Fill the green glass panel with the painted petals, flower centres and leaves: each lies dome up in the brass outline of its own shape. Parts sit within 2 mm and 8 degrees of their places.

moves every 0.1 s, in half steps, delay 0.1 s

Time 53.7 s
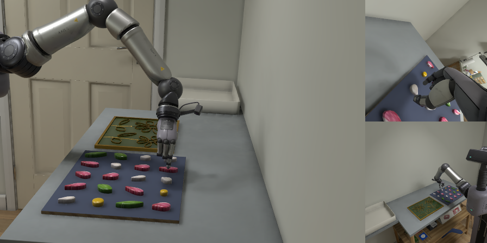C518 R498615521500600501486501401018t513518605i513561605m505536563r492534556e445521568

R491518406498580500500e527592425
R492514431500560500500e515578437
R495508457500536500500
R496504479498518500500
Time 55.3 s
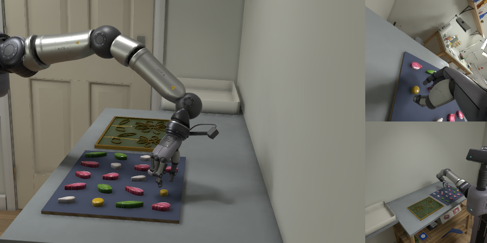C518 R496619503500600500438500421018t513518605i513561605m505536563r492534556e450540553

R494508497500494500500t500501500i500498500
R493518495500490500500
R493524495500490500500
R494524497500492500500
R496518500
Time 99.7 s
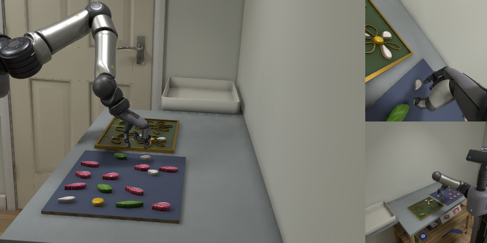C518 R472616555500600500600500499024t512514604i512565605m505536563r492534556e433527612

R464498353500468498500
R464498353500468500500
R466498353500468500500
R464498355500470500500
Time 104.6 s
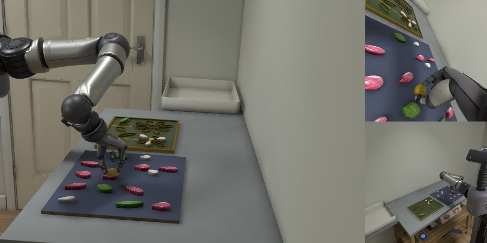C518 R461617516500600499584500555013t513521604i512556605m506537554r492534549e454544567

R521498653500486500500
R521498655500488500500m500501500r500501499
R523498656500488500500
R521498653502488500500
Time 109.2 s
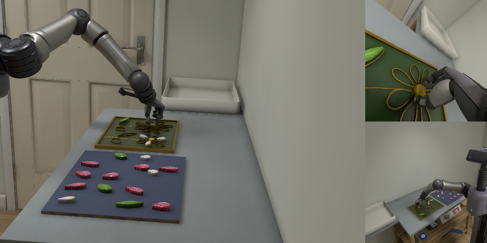C518 R480625638500600500560500580018t512518604i513559605m506538553r492536547e413534631

R498496500
R498484500e494496501
R496472498e488488501
R493462489500498500500i500501500m500499504r500499504
R489462477500496500500t500498500i500503500m500500505r500498505
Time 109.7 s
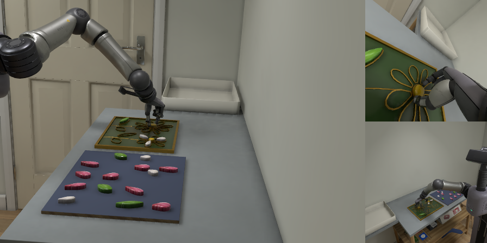C518 R480623638500600500560500580020t512517604i513560605m506538553r492536547e412533631

R481468452500494500500i500504500m500500505r500498505
R474476427500492500500t500498500m500500505r500499505
R466484395500492500500
R456492374500490500500m500499503e531484477
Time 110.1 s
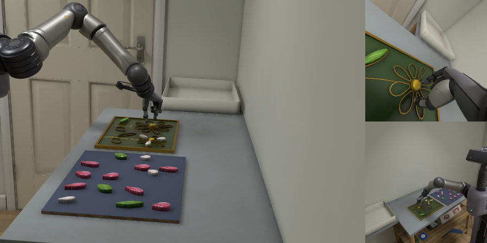C518 R478617631500600500558500582023t512515604i513564605m506538559r492533553e411529630

R452496360500488500500e543492473
R450498355500486500500
R448500353500486500500
R448500353500486500500
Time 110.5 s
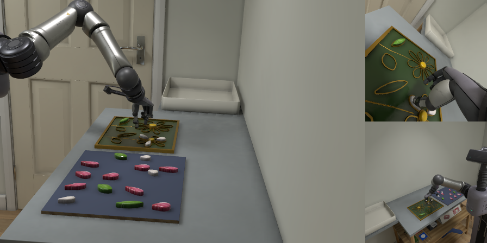C518 R470616608500600500552500586023t512515604i513564605m506537562r492533555e418526625

R448500353500486500500
R448498355498486500500
R448498353498486502500
R448498355498486502500
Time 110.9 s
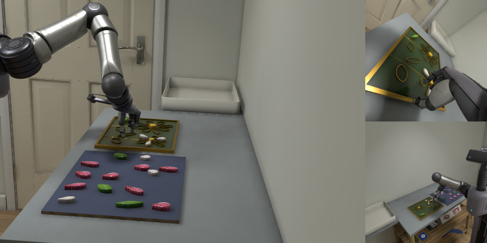C518 R461616583501600500544499590023t512515604i513564605m506537562r492533555e432528614

R448500353500486502500
R448500353500486500500
R448498353500488500500
R450500355498488500500e545532366
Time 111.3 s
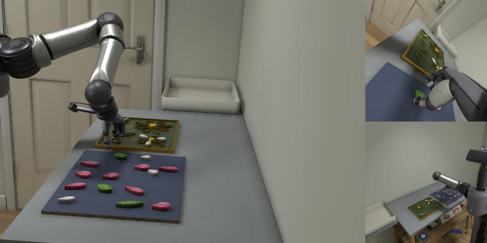C518 R453616557500600500536500593023t512515604i513564605m506537562r492533555e446535596

R451504366498488500500e531530367
R455510380500488500500
R463514403500490502500
R474516429
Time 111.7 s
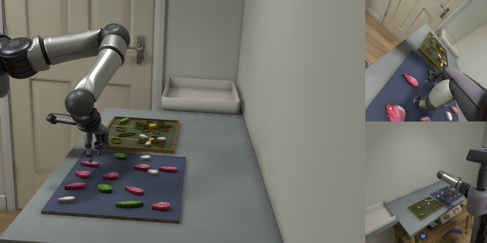C518 R444617533501600500529499596023t512515604i513564605m506537562r492533555e453541574

R485514458498496500500
R492512481
hold
hold
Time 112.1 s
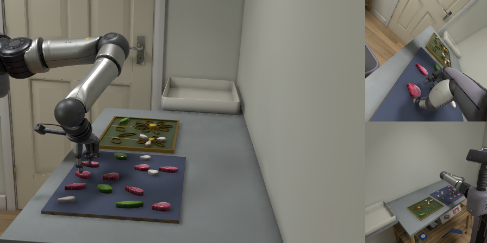C518 R441620523500600500526500596023t512515604i513564605m506537562r492533555e453546564

hold
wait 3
R500500504
hold
hold
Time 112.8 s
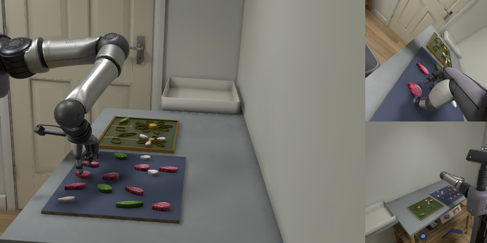C518 R441620523500600500526500596023t512515604i513564605m506537562r492533555e453546564

R500498502
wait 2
R500506502t500502500i500498500
R498514502t501507499i501494499m500500499r500501499
R498520502t500502500i500499500m499500500r500501500
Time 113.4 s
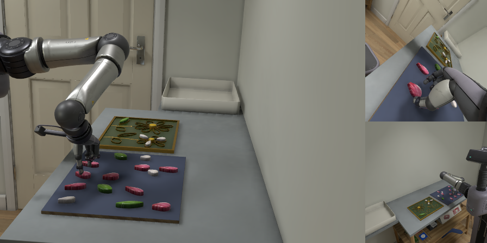C518 R441621523500600500526500596022t512516604i513563605m506537562r492533555e453546564

R498518500t500505500i500496500
R498512502t500498501i500502501m500500501r500500501
R498508502t500502500i500498500
Rt500504500i500496500
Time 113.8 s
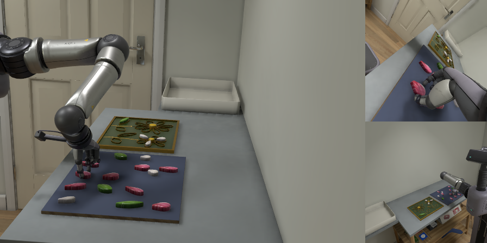C518 R441624523500600500526500596017t513519605i513561605m505536562r492534555e453547562

Rt500505500
Rt500504500i500496500
Rt500501500i500499500
Rt500505499i500495499m500500499r500500499
Rt501510497i501491497m500500497r500500497
Rt501511497i501489497
R500496502t501511497m500500497
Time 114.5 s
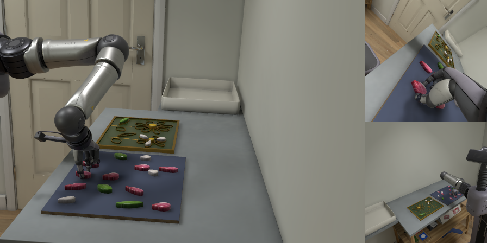C518 R441625523500600500526500596012t513523605i513557605m506537561r492534554e453547562

R500484504m500500497r500500498
R501468508r500500498
R507462523500502500500i502489497m500500497r500500498
R517462544
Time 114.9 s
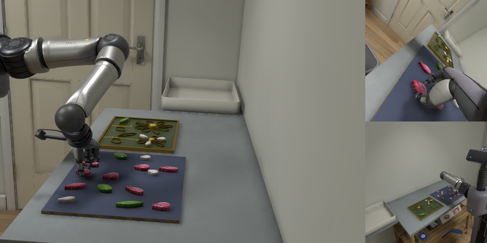C518 R441622523500600500526500596011t513523604i512557605m506537557r492534551e453546564

R532472574500504500500m500500497r500500498
R545480600500506500500
R556488625500508500500e475448610
R563494640500508500500m500501499r500501498
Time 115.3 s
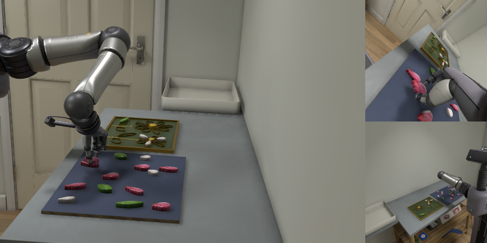C518 R446617534500600500528500596011t513523604i513557605m506537554r492534549e453541576

R564496648500508500500
R563498650502508500500
R565498650502508500500
R565498650502508500500m500500499r500501499
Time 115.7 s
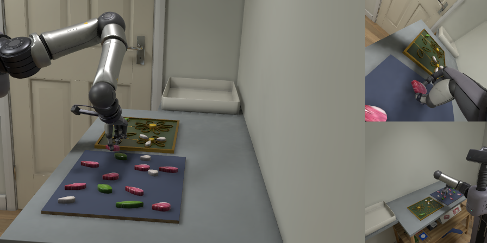C518 R457617559500600499533501594011t513523604i513557605m506538553r492535547e445532596

R566498648500510500500
R566498648500510498500
R566498648500508498500
R565498650500508498500
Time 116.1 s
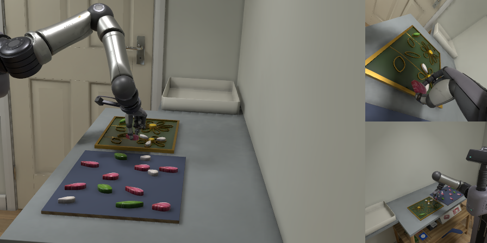C518 R469617585499600499538501592011t513523604i513557605m506538552r492536547e434528612

R565498650500508498500
R566498648500508498500
R563502638502508498500
R556508623502508498500
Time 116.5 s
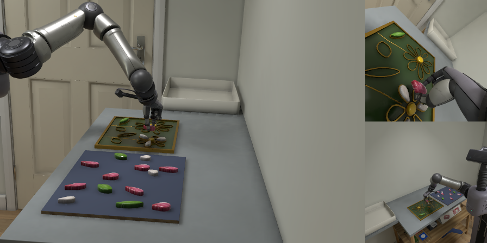C518 R481617611500600499543501590011t513523604i513557605m506538552r492536547e425528621

R543516598
R532520572500504498500
R519522542
R510522519500502500500
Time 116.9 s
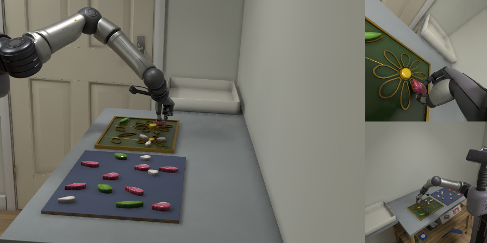C518 R490619630500600500546500589011t513523604i513557605m506538552r492536547e424533624

R504518504
R500512500
R498506500
hold
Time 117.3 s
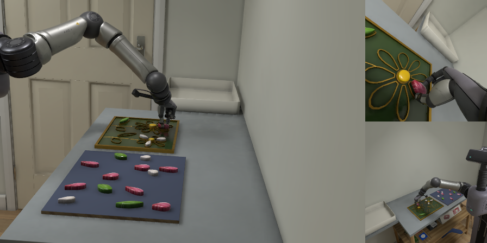C518 R491623633499600500547501588011t513523604i513557605m506538552r492536547e425536624

hold
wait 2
R498498498
R496498496
hold
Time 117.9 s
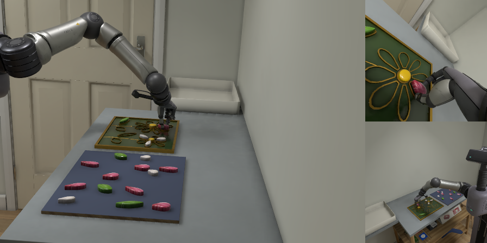C518 R491624633500600500547500588011t513523604i513557605m506538552r492536547e425536624

hold
R498496500
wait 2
R498498500500502500500
R498500498500504500500
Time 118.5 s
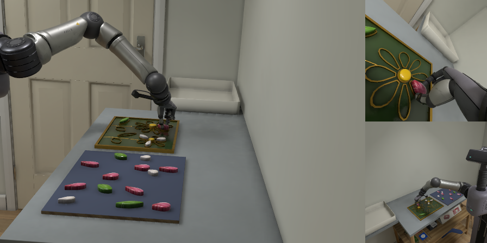C518 R491623632500600500547500588011t513523604i513557605m506538552r492536547e425536624

R498504498
R498506498
hold
R498502500t500508498i501492498
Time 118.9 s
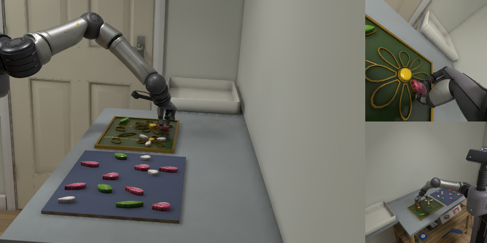C518 R491624632499600500548501588011t513523604i513557605m506538552r492536547e425536624

Rt500503500i500497500
Rt500499500i500501500
Rt500498500i500502500
Rt500498500i500502500
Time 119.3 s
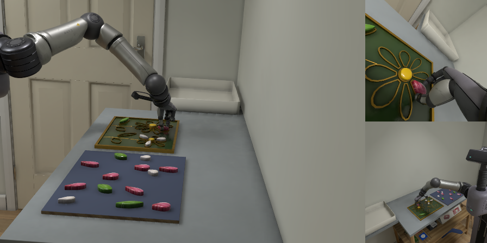C518 R491625632500600500548501588014t513522605i513558605m506538552r492536547e425537624

Ri500502500
Rt500498500i500501500m500500501
Rt500497500m500499505r500499504
R498496500m500499507r500498506
R498484500i500501500m500499506r500498506
R498470498m500500505r500499505
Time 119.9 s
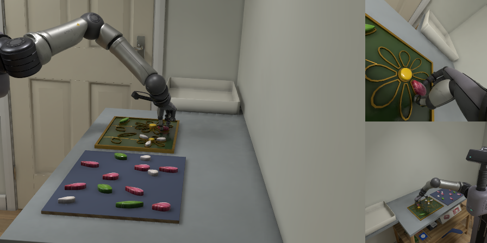C518 R491625632500600500548501588018t512518605i513560605m506536558r492534551e425536624

R497462488
R497464473t500498500i500501500r500500502e494482495
R496470445m500500501
R495476417500498500500t500499500
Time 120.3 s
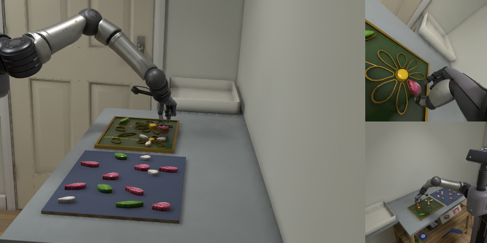C518 R491619629500600500548500588019t512517605i513561605m506536561r492534555e424533624

R493484382
R492490360500496500500
R492496344500496500500
R492498338500496500500
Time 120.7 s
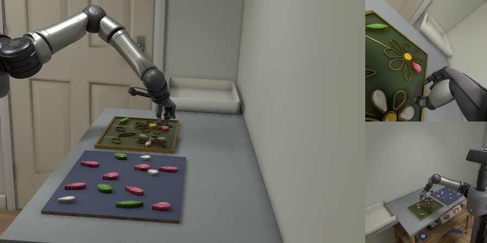C518 R490616609500600500547500588020t512517605i513562605m506536562r492534555e429530618

R492498336500496500500
R492498336500496500500
R492498336500496500500
R492500336498496500500
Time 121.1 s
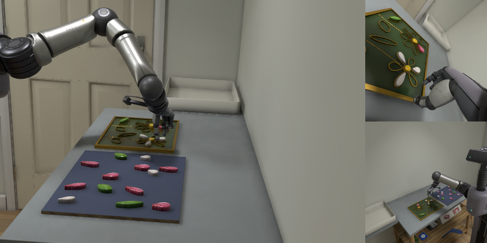C518 R490616580500600500545500590020t512517605i513562605m506536562r492534555e440531605

R490500336498496500500
R490500338498496500500
R491502348500496500500
R493508364500496500500
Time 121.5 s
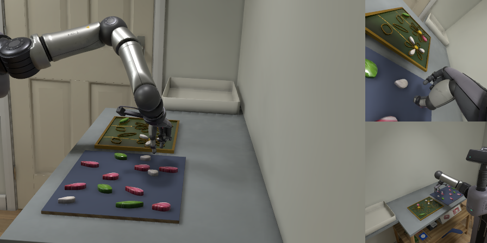C518 R488616552500600500542500591020t512517605i513562605m506536562r492534555e449536588

R494514393
R495516421
R495514453
R497512477
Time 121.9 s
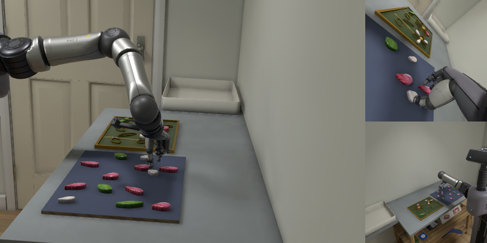C518 R488619533500600500541500591020t512517605i513562605m506536562r492534555e453543572

hold
hold
hold
R500498502500498500500
hold
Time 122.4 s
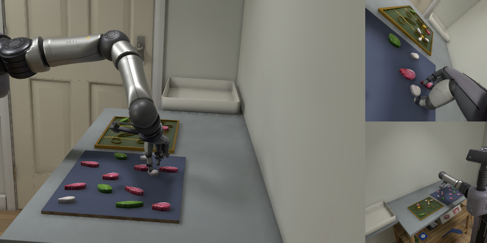C518 R487620531500600500541500591020t512517605i513562605m506536562r492534555e454544569

hold
R498506502t500501500
R498514502t500506499i500496499
R498520500t500502500i500498500
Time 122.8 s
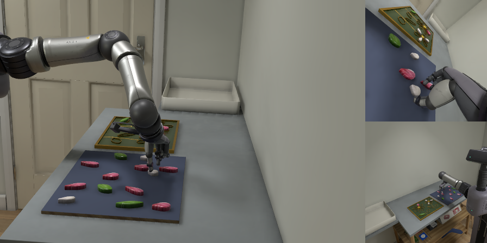C518 R488621531500600500540500592020t512517605i513562605m506536562r492534555e454544569

R500518500t500504500i500497500
R498514502t500499500i500502500
R498508502t500503500i500498500
Rt500504500i500497500
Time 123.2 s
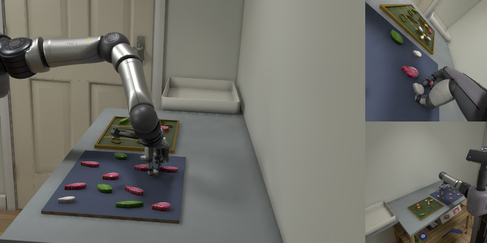C518 R488624531500600500540500592015t512521604i513559605m506536562r492534555e454546567

hold
Rt500504500i500497500
Rt500503500i500497500
Rt500499500i500501500
Rt500503499i500497499
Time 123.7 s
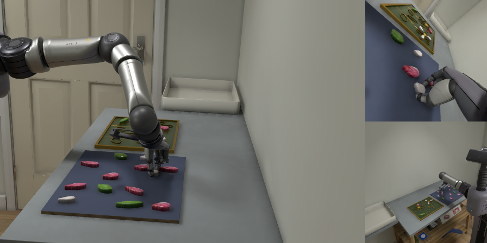C518 R488625531500600500540500592010t513524605i513557605m506536562r492534555e454546567

Rt501508498i501493498m500500498r500500498
R500496502t501511497i501490498m500500497
R498482502r500500497
R497468506500504500500i501490497m500500497
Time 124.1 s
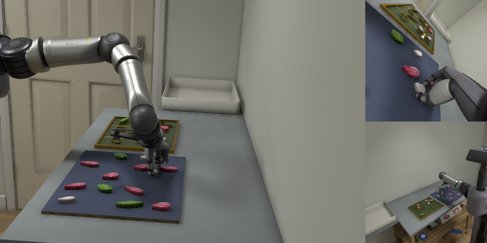C518 R488624531500600500540500592008t513526604i513556605m506536560r492534553e454546567

R494460513500514500500t501510497m500500497r500500498
R493462523500524500500r500500498
R490472539500540500500i502490498m500500497r500500498
R488480553500556500500
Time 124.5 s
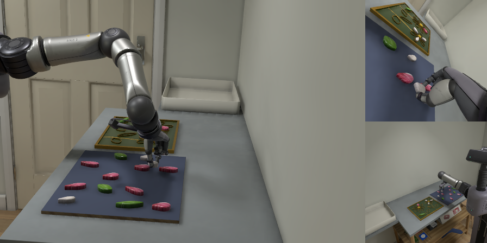C518 R487618534500600500549500587008t513526604i513555605m506536557r492534551e453543572

R484488567500570500500m500500498r500500498
R481494576500578500500
R479498578500582500500m500501498r500501498
R479498580500584500500
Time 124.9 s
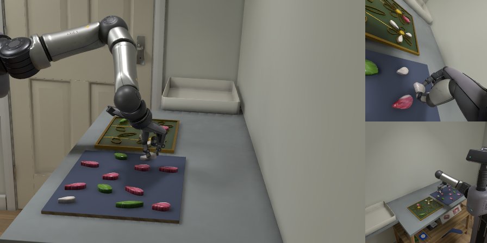C518 R485617545500600500580500560008t513526604i513556605m506536554r492534549e450535586

R479498578500584500500
R479498580500584500500
R479498578500584502500r500501499
R477498578500584502500
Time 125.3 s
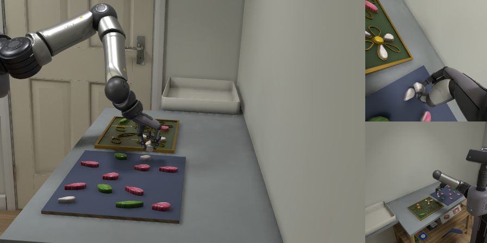C518 R481617559500600500599500512008t513526604i513556605m506537553r492535548e439528605

R477498578500584500500
R479498578498584500500
R479498578498584500500
R481498576500584500500
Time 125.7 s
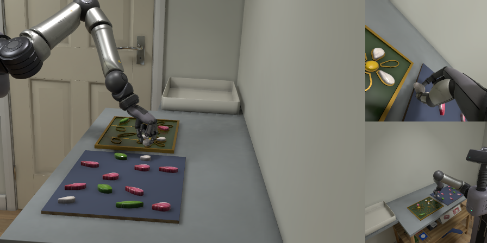C518 R478617573500600500593500462008t513526604i513556605m506537553r492536547e423521618

R479498576500586500500
R479500576500584500500
R479504574500580502500
R480508566500570502500
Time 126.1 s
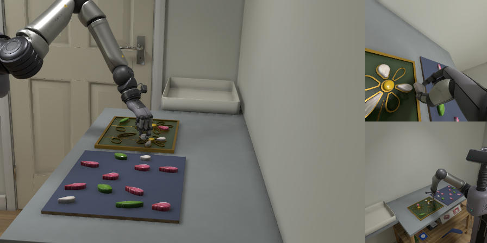C518 R475617586501600500562500421008t513526604i513556605m506537553r492536547e415515619

R484516553500556502500
R488520539500542502500
R491522523500526502500
R495522511
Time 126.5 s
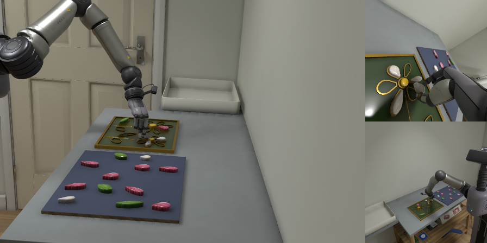C518 R473620596500600500533500406008t513526604i513556605m506537553r492536547e415518621

R496518502500504500500
R498512500
R498506498
hold
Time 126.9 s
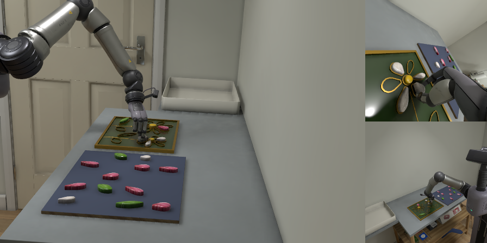C518 R472623596500600500529500404008t513526604i513556605m506537553r492536547e417521622

hold
R498498500
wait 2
R496500502500502500500
R496502502500504500500
R496504502
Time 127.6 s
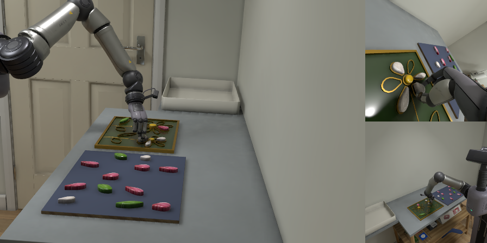C518 R472623596500600500529500404008t513526604i513556605m506537553r492536547e417521622

R496504502
hold
R498502500t501507498i501492497e504500496
Rt500502499i500497499e504500496
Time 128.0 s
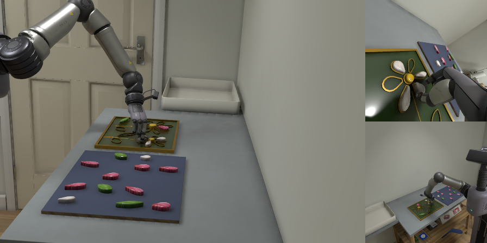C518 R472624597500600500528500404008t513526604i513556605m506537553r492536547e417522622

R498500500t500499500i500501500
Rt500498500i500503500
Rt500498500i500503500
hold
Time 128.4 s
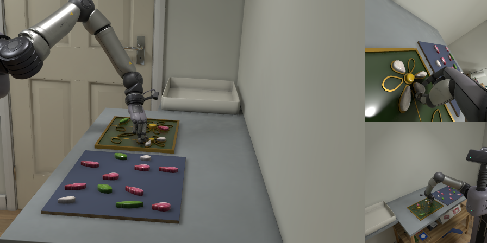C518 R472625597500600500528500404011t513524604i513558605m506537553r492536547e418522622

R498496500t500498500m500500501r500499501
R498484500t500498500m500499505r500499504
R498470498500502500500t500497500m500498506r500498505
R495464489500506498500m500499506r500498505
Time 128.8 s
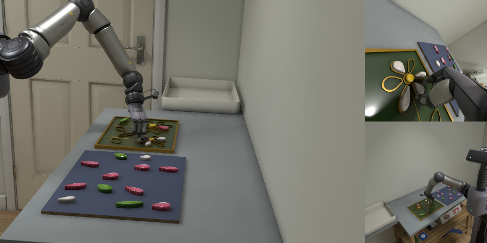C518 R472623597500600500528500404014t512522604i513559605m506537556r492535549e417522622

R491464477500514500500t500494500i499504500m499500505r500499505
R483470452500530500500t500493500i499507500
R476476427500546500500i500506500r500501502
R467486400500562500500e535482462
